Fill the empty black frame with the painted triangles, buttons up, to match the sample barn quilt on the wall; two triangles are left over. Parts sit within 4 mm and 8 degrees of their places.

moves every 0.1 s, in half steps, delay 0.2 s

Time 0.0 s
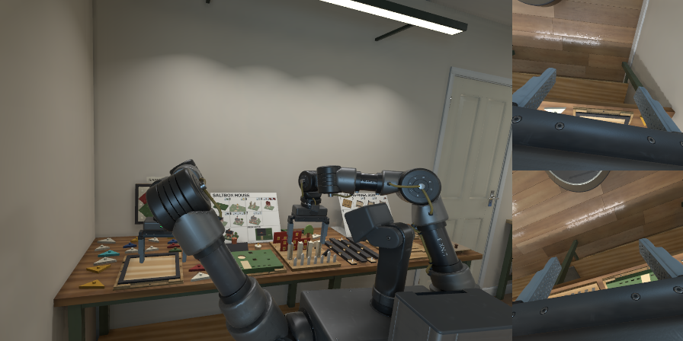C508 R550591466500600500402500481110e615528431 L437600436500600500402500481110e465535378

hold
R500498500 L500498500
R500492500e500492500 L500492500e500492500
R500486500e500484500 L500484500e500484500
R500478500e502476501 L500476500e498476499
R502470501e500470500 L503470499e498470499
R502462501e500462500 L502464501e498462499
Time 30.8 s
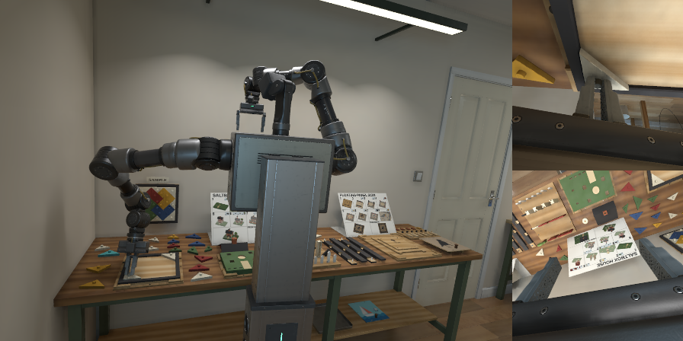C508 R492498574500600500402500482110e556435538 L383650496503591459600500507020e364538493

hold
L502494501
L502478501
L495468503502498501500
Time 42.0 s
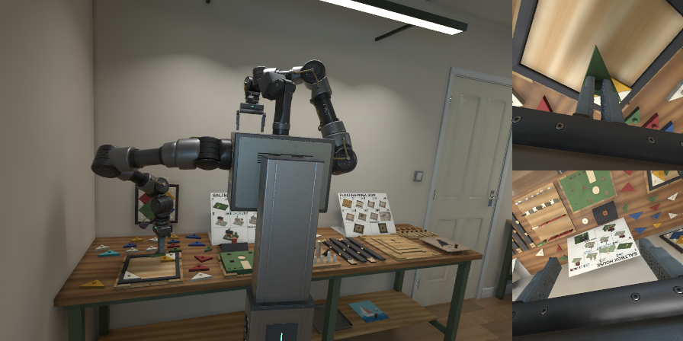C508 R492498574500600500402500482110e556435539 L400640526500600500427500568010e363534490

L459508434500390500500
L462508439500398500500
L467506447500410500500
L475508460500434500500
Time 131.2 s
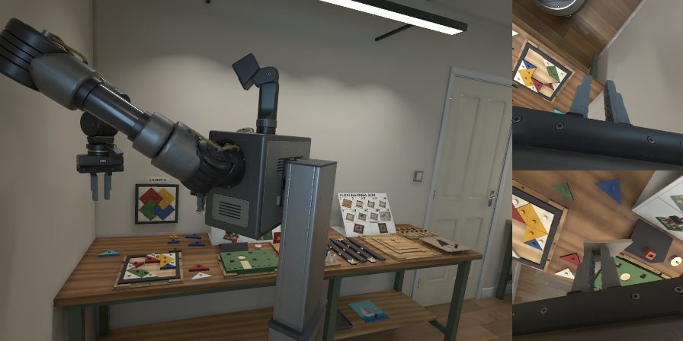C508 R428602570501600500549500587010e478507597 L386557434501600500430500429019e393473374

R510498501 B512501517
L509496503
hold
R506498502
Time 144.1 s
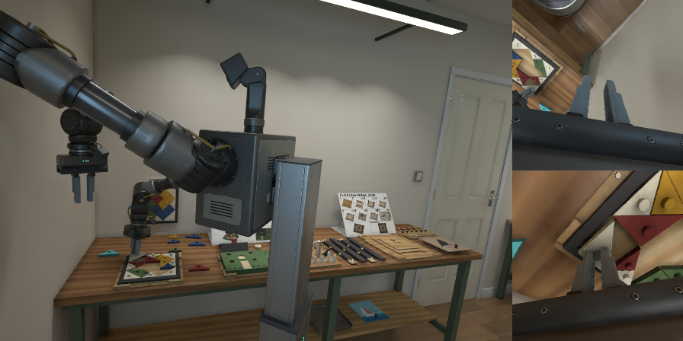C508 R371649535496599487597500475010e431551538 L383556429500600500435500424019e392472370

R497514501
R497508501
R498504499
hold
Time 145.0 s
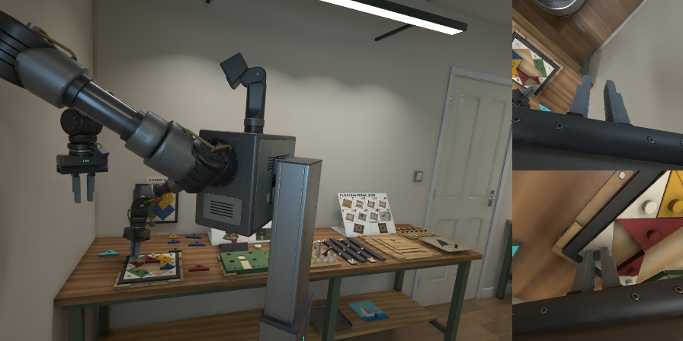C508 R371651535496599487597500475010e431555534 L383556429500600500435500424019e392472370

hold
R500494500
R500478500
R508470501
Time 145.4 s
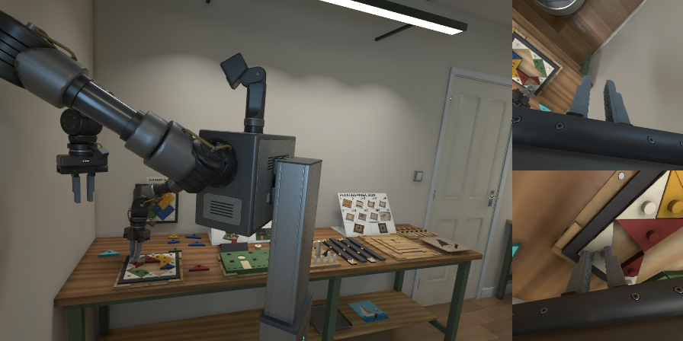C508 R371651535496599487597500475019e431554534 L383556429500600500435500424019e392472370

R525468500503496499500
R551476498503492499500e520474610
R579480497503488499500e541488630
R602484496504484499500e550490628
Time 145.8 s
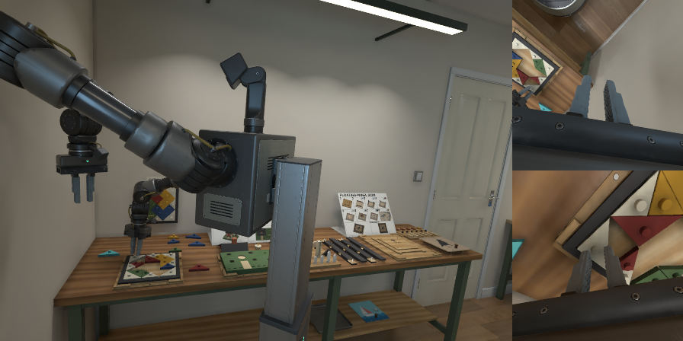C508 R374646534497599488597500477019e432548548 L383557429500600500435500424019e392473370

R624486495505482497500e553488613
R642490493507480498500e554490598
R652496492507478498500
R655502491508476496500
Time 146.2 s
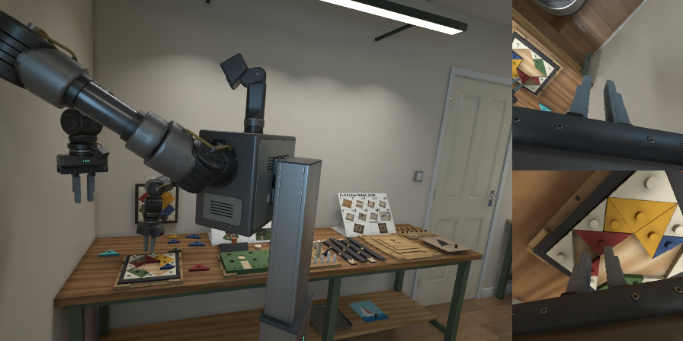C508 R394643534498600491599501487019e442546572 L383556429500600500435500424019e392472370

R659508492508476496500
R657514491508478496500
R642516493505480497500e535520529
R618516493505484497500
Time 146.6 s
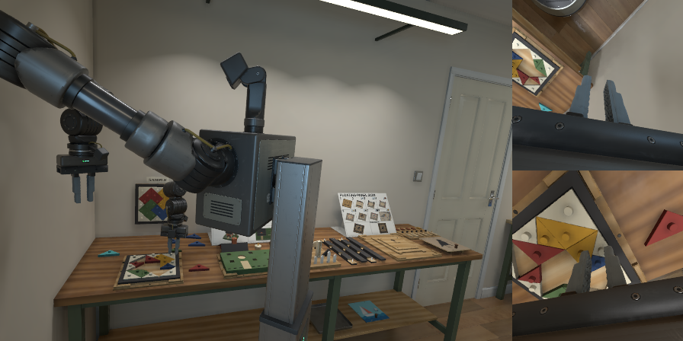C508 R423643532499600496600502503019e452548583 L383556429500600500435500424019e392472370

R583516496505488497500
R554520497
R525534500501496498500
R511546499
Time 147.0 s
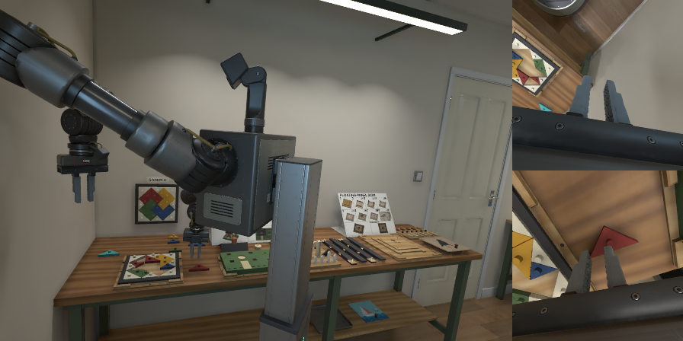C508 R444646531499600500599501513019e456552585 L383556429500600500435500424019e392472370

R502546501
R500534500e512530496
R500518500e511520499
hold
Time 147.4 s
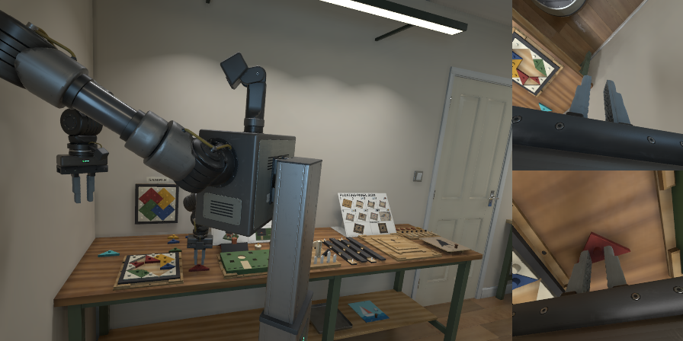C508 R446654531500600500599500514019e458558585 L383556429500600500435500424019e392472370

hold
hold
R500500500500500500481
hold
hold
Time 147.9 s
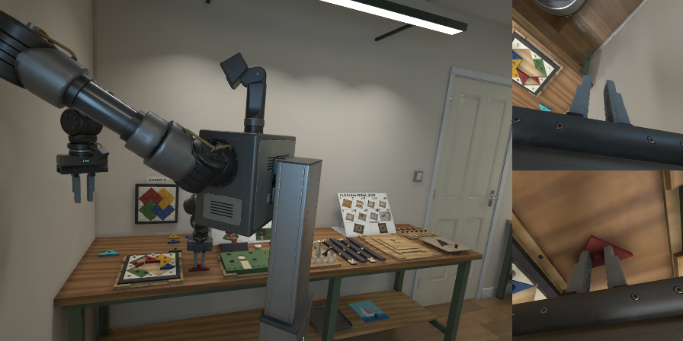C508 R446655531500600500599500514019e459559585 L383556429500600500435500424019e392472370

hold
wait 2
R500498500
R500484500
R498466499500502500500
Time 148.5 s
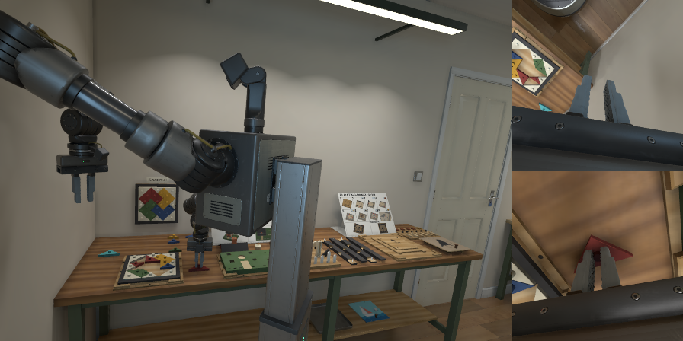C508 R446655531500600500599500514010e459559585 L383556429500600500435500424019e392473370

R489444501500512500500
R477434501500526500500e470442501
R454446499500546500500e461436491
R434466497501564498500
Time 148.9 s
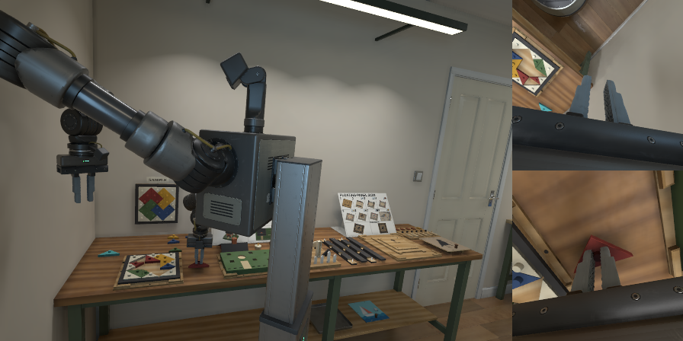C508 R445647531500600500600500509010e456552586 L383556429500600500435500424019e392473370

R417482497501580498500
R408488499500590500500
R403492499499596502500
R403494499499598502500
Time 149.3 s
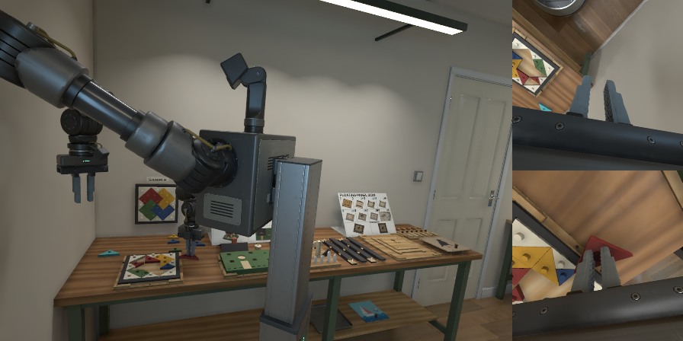C508 R431641531501600500593500464010e450547581 L383557429500600500435500424019e392472370

R406498498500596500500e467494459
R406498498500594500500e461484453
R401500499501596503500e461490447
R403504499501596503500e465506442
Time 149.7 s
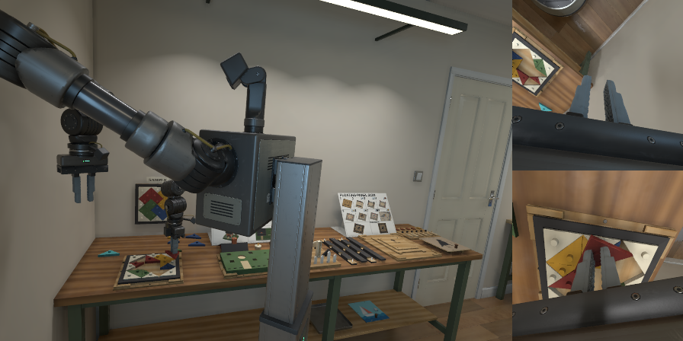C508 R413640531501600500552499414010e444546574 L383556429500600500435500424019e392472370

R403506499501596503500
R405508500499594502500
R414508499499586502500
R429510499502572501500
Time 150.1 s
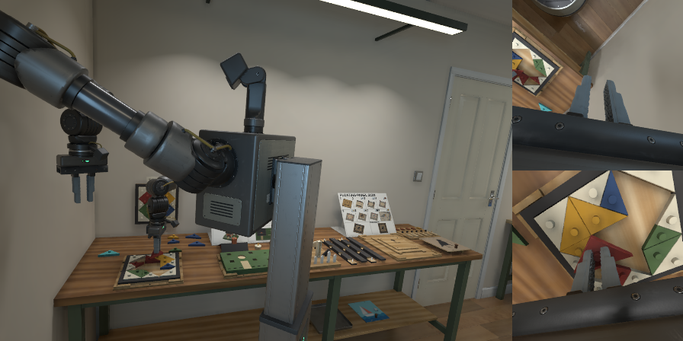C508 R393641530500600500489500401010e437548561 L383556429500600500435500424019e393473370

R450514498502550501500
R471518499501530503500
R487522500499514502500
R497524501
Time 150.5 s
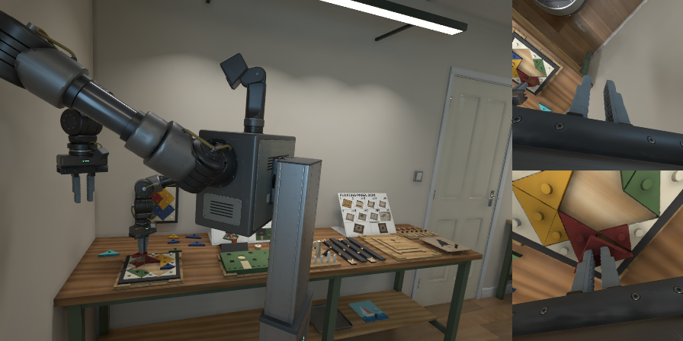C508 R380644530500600500446500416010e433550547 L382557429500600500435500424019e392473370

R501518503500500500500
hold
R498500499
hold
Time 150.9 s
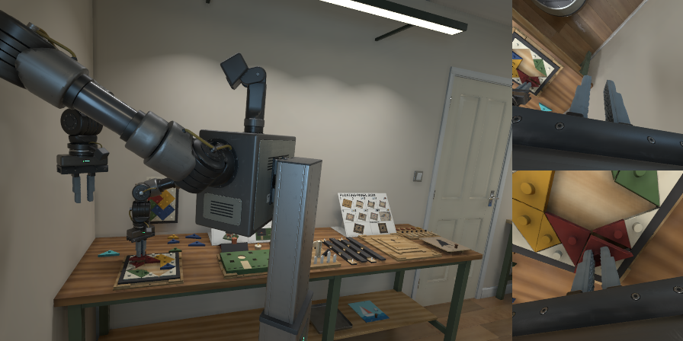C508 R380647530500600500444500417010e433552545 L383556429500600500435500424019e393473370

hold
R502502501
R500506500
R500510500
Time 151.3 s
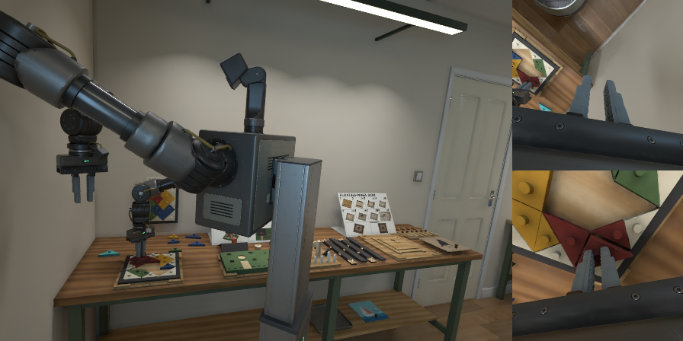C508 R380647530500600500444500417010e433552545 L383556429500600500435500424019e393473370

R500510500
R502512501
R500512500
R499514502
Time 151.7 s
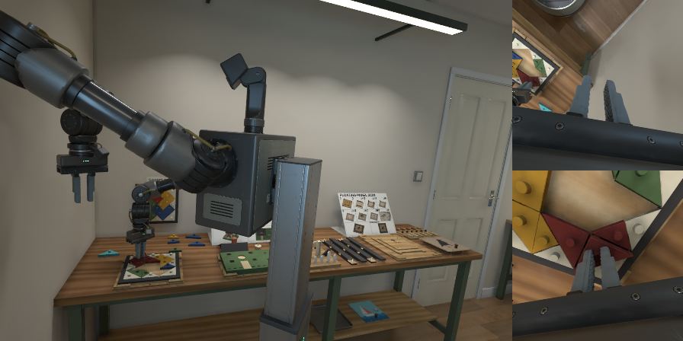C508 R380649530500600500445500417010e433554543 L383557429500600500435500424019e393473370

R500510500
R500508500
hold
hold
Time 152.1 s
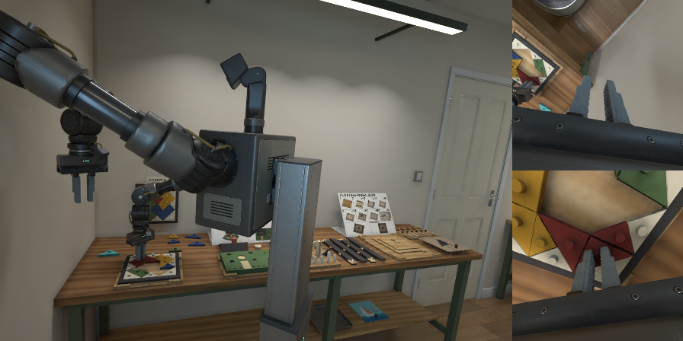C508 R380651530500600500445500417010e433555541 L383556429500600500435500424019e393473370

hold
R500500500500500500510
R500500500500500500509
hold
hold
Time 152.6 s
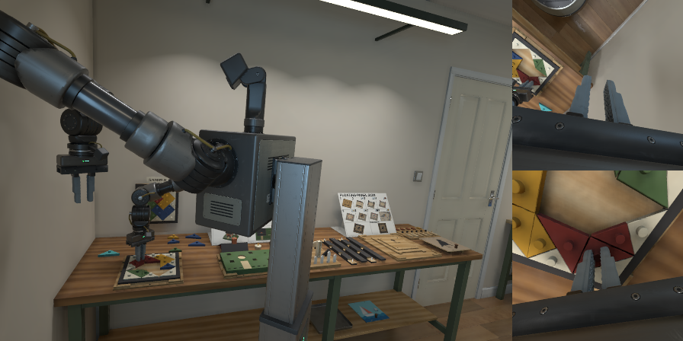C508 R379652530500600500445500417016e433555541 L383556429500600500435500424019e393473370

R501496503
R501480503
R501468504
R508466515500502500500
